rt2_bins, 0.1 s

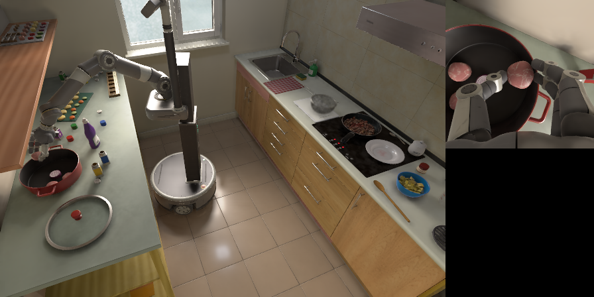R 678 532 121, 49 25 -84, 60 -79 11, 51, tips 0 -37 176, 30 31 177, 0 37 178, -30 99 174. Base. Camera -294 1589 1122, -3 -73 -68, -100 4 0

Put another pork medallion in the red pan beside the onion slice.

0 125 147 127 128 128 129 195 128 128 128 128 128 128 128 128 128 128 128 128 128 128 128
